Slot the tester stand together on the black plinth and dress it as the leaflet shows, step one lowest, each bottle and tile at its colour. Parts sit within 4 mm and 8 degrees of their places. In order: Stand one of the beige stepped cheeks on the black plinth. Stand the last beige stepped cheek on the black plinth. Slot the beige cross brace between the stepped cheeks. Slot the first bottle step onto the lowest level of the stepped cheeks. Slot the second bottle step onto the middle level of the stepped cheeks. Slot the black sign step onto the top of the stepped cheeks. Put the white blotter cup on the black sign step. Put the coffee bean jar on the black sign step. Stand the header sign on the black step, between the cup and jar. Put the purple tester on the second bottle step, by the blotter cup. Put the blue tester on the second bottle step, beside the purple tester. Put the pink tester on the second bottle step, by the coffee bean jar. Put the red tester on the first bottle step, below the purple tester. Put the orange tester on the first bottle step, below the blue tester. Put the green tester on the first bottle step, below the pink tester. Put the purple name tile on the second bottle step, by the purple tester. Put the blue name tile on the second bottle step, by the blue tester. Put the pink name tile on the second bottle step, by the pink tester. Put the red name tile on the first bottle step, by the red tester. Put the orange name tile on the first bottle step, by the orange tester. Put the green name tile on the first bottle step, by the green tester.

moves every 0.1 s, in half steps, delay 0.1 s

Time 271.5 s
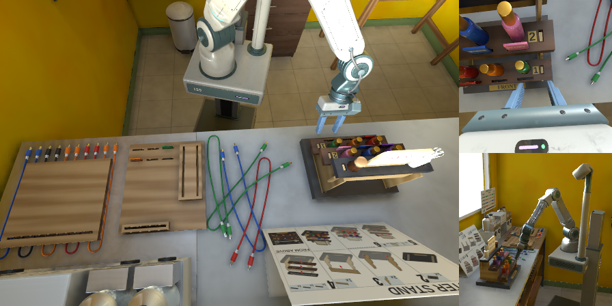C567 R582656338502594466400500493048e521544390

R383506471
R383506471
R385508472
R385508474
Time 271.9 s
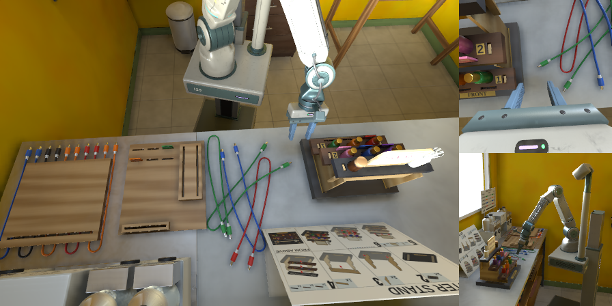C567 R558657332502594466400500493048e510539393

R385506474
R385506474
R385506472
R385506472
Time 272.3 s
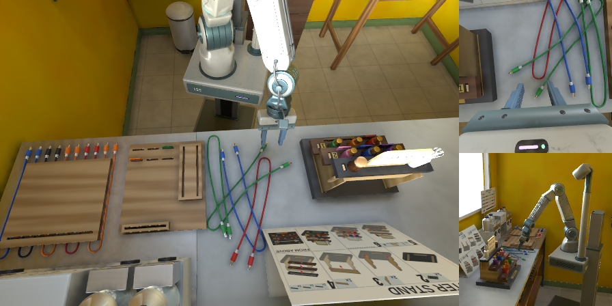C567 R534659327502594466400500493048e500537394

R383508473
R382508475
R384506478
R383506481
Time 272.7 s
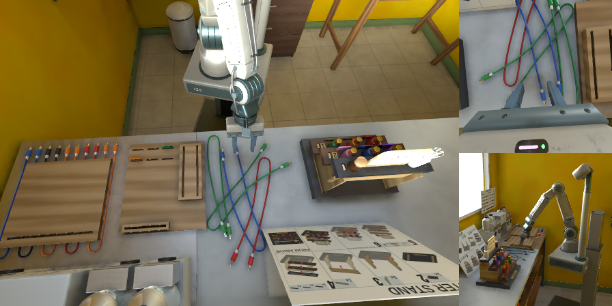C567 R510660321503594466400500493048e490537394

R383506488e434504498
R381506494e429506501
R380506499e429506507
R381506502e428508513
